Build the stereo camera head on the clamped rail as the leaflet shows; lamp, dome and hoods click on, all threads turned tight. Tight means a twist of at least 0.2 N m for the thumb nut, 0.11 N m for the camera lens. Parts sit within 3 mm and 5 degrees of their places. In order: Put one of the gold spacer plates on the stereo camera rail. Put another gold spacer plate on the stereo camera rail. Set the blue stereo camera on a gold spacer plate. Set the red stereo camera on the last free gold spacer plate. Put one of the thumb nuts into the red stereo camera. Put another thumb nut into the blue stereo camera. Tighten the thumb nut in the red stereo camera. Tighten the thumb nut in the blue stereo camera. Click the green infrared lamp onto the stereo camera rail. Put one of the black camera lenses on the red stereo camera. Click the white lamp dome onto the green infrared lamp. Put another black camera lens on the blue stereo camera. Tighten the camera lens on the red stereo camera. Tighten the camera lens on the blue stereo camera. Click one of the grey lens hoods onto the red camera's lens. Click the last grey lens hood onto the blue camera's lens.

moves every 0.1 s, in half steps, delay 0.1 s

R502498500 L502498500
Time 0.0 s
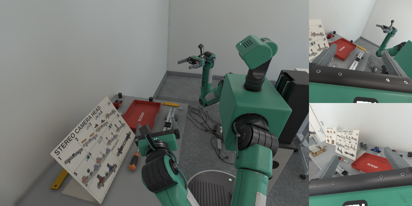C533 R546604525413508451451504587110e605691558 L502599373497507600598480505110e556666287

R502496500 L502496500
R502488500e500490498 L502486500e500488500
R502476502e499478496 L504474499e500476500
R504464501e501466496 L504464499e500464500
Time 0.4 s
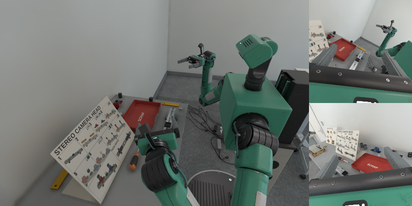C533 R546602525413508451451504587110e605690559 L501597373497507600598479505110e556665287

R504456499e500458502 L502456502e498458500
R502446500e498448511 L502446502e493448497
R502448500e498448511 L502448500e495450497
R502452502e499454504 L502454500e498456498
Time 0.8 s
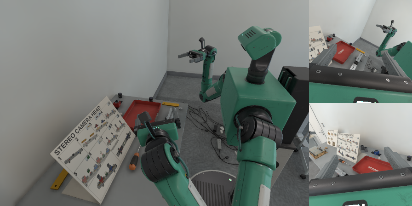C533 R546592525413508451451504587110e605680560 L502587373497507600598480505110e555656287

R504458501e500460498 L504458499e498460500
R504460499e501462496 L504458499e500460502
R502460500e501462496 L502458500e500460502
R502456500e500458498 L502456500e500458500
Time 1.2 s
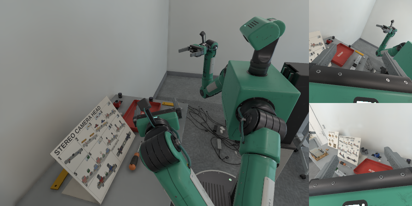C533 R546582525413508451451504587110e605669560 L502577373497507600598480505110e555644287

R502456500e500458500 L502456502e500456500
R502456500e500458500 L504456501e500456500
R504456501e500458498 L504456499e500458500
R504454501e498458500 L502456500e498458500
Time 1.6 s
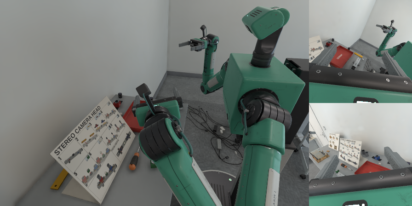C533 R546574525413508451451504587110e605662560 L502569373497507600598480505110e555637287

R502454500e498456502 L502454500e498456500
R502456500e500458500 L502456500e498456500
R502458502e502462498 L502458500e500458500
R504458501e500460498 L504456499e500458500
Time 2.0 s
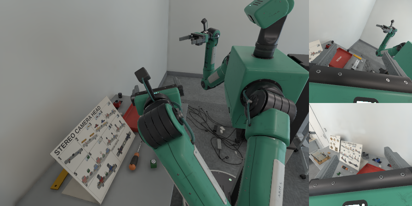C533 R546565525413508451451504587110e605652560 L501560373497507600598480505110e555628287

R504462499e501464496 L504460501e500462502
R504470499e502474486 L504470501e505470503
R502482500e502484488 L502482500e505480503
hold
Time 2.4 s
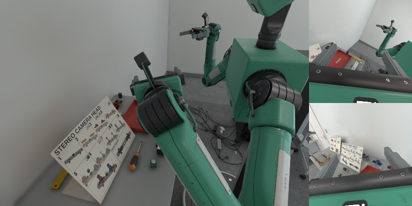C533 R547557525413508451451504587110e605644558 L502553373497507600598480505110e556619287

hold
hold
hold
hold
R488512490507498491460 L476516502486488500460
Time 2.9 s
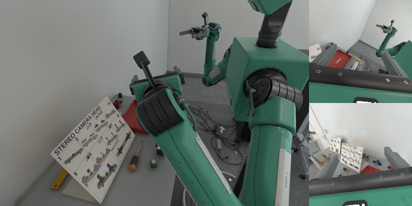C533 R546557525413508451451504587110e605644558 L501553373497507600598479505110e556619287

R470526479513498480460 L448534504469474499460
R457538473521496466460 L432542505459462497460
R457544473524496460475 L432542503455458495477
R464540478522496464500 L443536501459464495500
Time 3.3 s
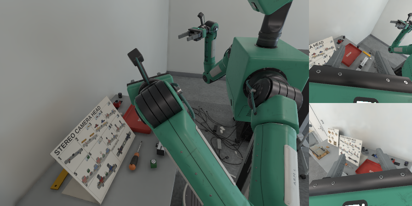C533 R539564520418529451450503586070e608632570 L490560374477530593594481529060e559600278

R475530482518498471500 L457528499468470493500e508396472
R477524483516498475500 L463526496474474492500e483442497
R477524483517498477500 L461526496474474492500e454488518
R473526482515498477500 L453532498472472488500e429518534
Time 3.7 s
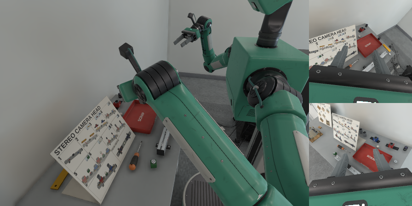C533 R533570516428552455448502586060e609615580 L480567374462551577584486552060e555587276

R473524486513498480500e486436527 L453530499474474490500e427518538
R485514492e492462515 L472516501485484494500e457508525
hold
hold
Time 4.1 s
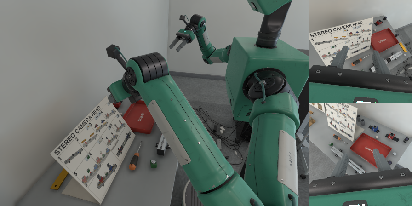C533 R527575514435564459448502585060e607607583 L471572373455564562575489565060e546589281

hold
hold
R480518489510498486500 L476516500489490494500
R462536478520496472500 L453530499477476485500
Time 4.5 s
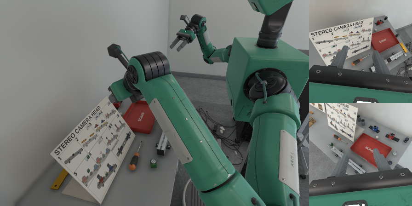C533 R528575513435563458448502585060e607607583 L472572373454564562575490566060e546589280

R453540475523498468500 L439540500468466479500
R460536476521498470500 L439542498464462476500
R479520485513498482500 L447536497468464477500
R499504494 L461528498477470481500
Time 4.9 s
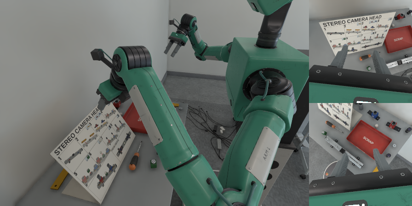C533 R519583508451581468446500584060e588599581 L460580373454581537557495582060e529590292

L484514499486484490500
R508496501500500502500 L498502500
L502498498
L500498498500500500500
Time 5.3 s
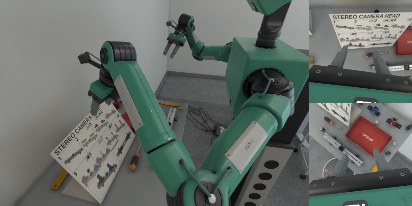C533 R519583508453583470445500584060e585599581 L454584372458588521546500589060e522589299

hold
B498504495
B495512485
L506498497 B492522474
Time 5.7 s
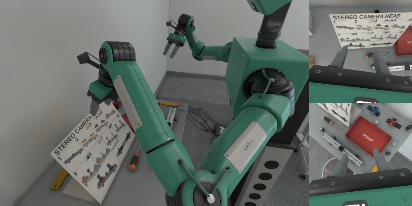C533 R519584508453583470446500584060e586599580 L453584373458588521546500589060e521589299

B488531464
R502496489 B485538455
B483546446
B481552439
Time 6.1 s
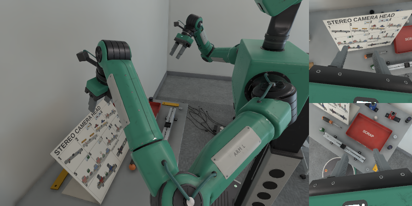C533 R530584505450583475455500589060e604599570 L451584377460588526555500584060e511589297

B480557433
B479561427
B478565423
B477566422
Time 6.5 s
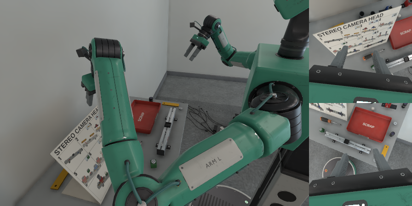C533 R553584495446583487476500597060e644599537 L447584388467588534572500569060e484589297

B477566422
B478565423
B479562426
B479559430
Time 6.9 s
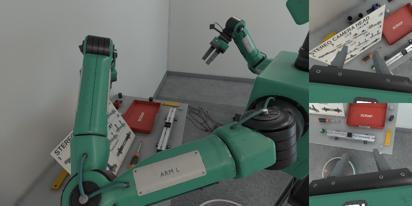C533 R571583481444583498496500600060e665599510 L446584398475588540585500553060e466589301

B480554436
B482549443
B485541451
B487534460
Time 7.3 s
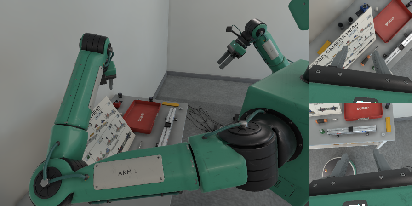C533 R585583465445583509515500599060e683599475 L446584407483588544593500536060e448589309

B490525470
B494516481
B498507491
hold
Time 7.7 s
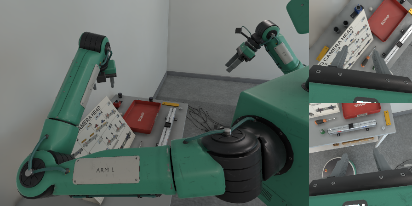C533 R590583456446583514525499597060e690599456 L447584412487588545596500526060e439589314

hold
hold
hold
hold
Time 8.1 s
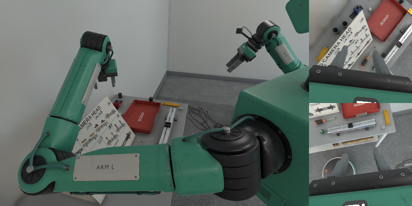C533 R591584457446583514525500597060e690599457 L447584413487588545596500526060e439589314

hold
hold
hold
hold
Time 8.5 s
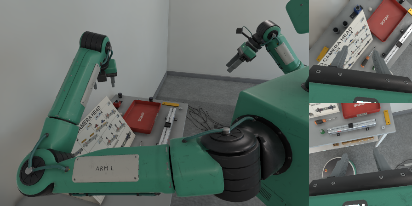C533 R591583457446583514525500597060e689599457 L447584413487588545596500526060e439589314

L484508476500502500500
L462520453500504500500
L445530434500506500500
L437536425500510500500
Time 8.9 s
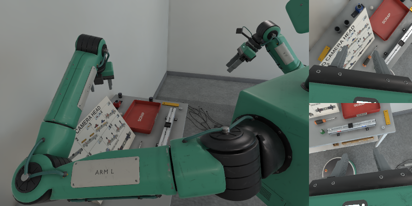C533 R591584457446583514525500597060e690599457 L442587407488588545597500524060e439590302

L435538421500510500500
L435538421500510500493
L435538421498512500500
L435538421498512500500
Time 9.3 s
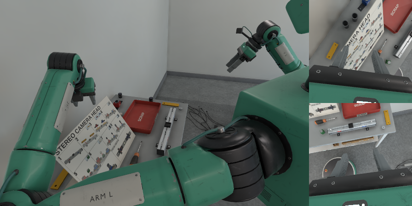C533 R591583457446583514525500597060e690599457 L429595393491588546598500518053e441587284

L435538421498512500500
L435538421500514500500
L437538421500514500500
L437538421498514500500
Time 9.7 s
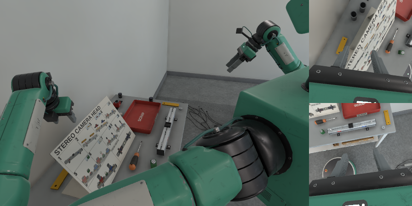C533 R591583457446583514525500597060e689599457 L415603376496589546600500508053e446577266

L435538421498514500500
L435538421498512500500
L437538421498512500500
L437538421498512500500
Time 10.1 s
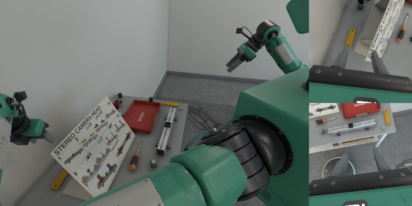C533 R591583457446583514525500597060e689599457 L401612360501589545600500498053e451567257

L437542421498512500500
L439544425498510500500
L446554432498510500500
L456564444500508500500
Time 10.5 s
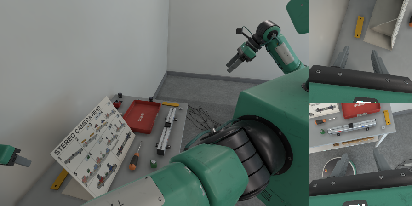C533 R591583457446583514525500597060e689599457 L386621343505590544599500490053e452565256

L476564467500506502500
L494552487
L504530497
hold
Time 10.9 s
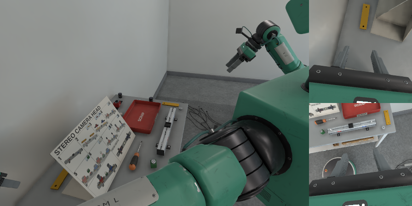C533 R590583457446583514525500597060e689599457 L380634335506590544599500485053e451568258

L504498499
hold
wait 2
L504496499
L506494499
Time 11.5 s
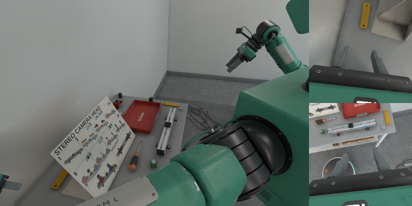C533 R590583457446583514525500597060e689599457 L380636335506590544599501485053e450569258

hold
hold
hold
L507516517
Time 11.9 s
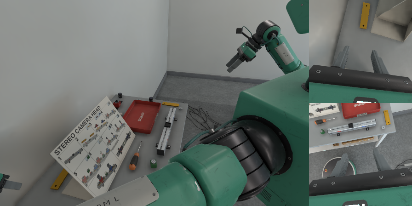C533 R591583457446583514525500597060e689599457 L380635335506590544599501485053e451568258

L512534535
L514546546
L514546548
L514548548
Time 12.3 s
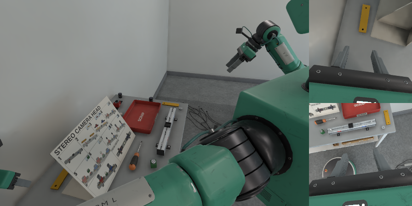C533 R590583457446583514525500597060e689599457 L382643343506590544599500485053e449573260

L514548546
L513540540
L511530531
L507514517
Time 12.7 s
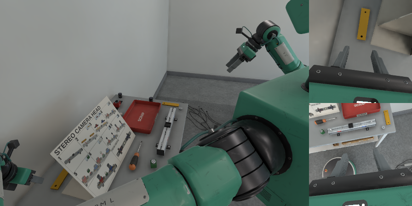C533 R590583457446583514525500597060e689599457 L384653353506590544599500485053e447582266

L505504505
hold
hold
L507514517
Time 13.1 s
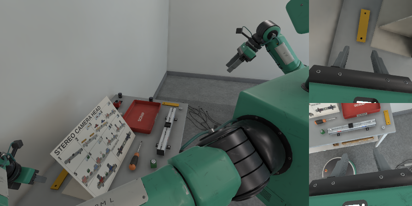C533 R591583456446583514525500597060e689599457 L384655354506590544599501485053e446584267

L510534535e491532532
L514546546e490536538
L514548548
L514548548500500500500
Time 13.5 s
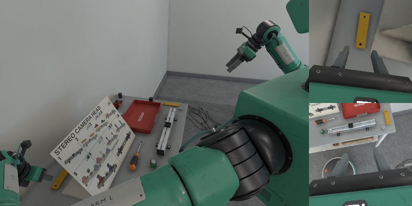C533 R590584457446583514525500597060e689599457 L386663362506590544599500485053e445589272

L513546544
L513542540
L511530533
L507516517
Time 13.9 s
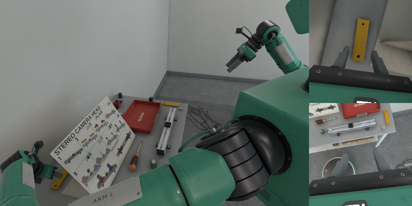C533 R590583457446583514525500597060e689599457 L388673372507590544599500485053e444599281

hold
hold
hold
L502496500
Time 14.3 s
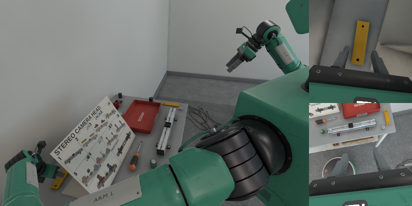C533 R591583456446583514525500597060e689599457 L388674373506590544599500485053e444599282

L502500502
L504514510
L505530515
L505536517500498500500
L504530513
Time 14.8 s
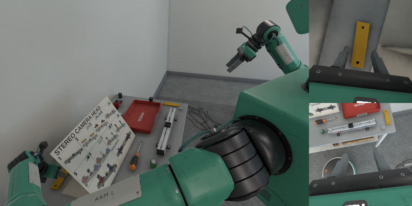C533 R591583457446583514525500597060e689599457 L388677375506590544599500485053e444602284

L504524512
L504518510
L505510507
hold
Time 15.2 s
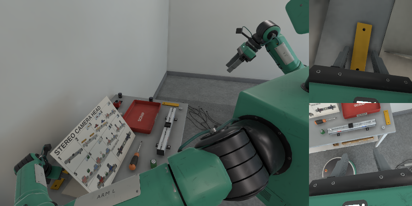C533 R591583457446583514525500597060e689599457 L389684378506590544599500486053e445605288

L502498498
L502498498500500502460
L502498498500500502460
L502496498500500500460
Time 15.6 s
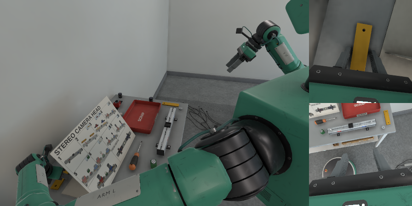C533 R591583457446583514525500597060e689599457 L389684378505590544599501486037e445606288

L502496498500500500490
L502496500500500500490
L502496500500500500490
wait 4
L501480492
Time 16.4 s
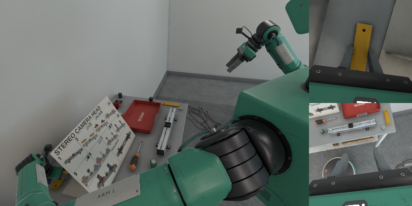C533 R591583457446583514525500597060e689599457 L389684378506590544599500486035e445606288

L499460482
L497440470
L498430462
L494428452
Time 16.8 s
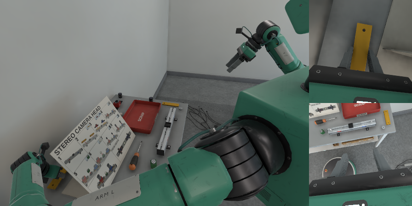C533 R590583457446583514525500597060e689599457 L388677374506590544599501486035e444601284

L491432447
L489436443
L488436441
L488436439
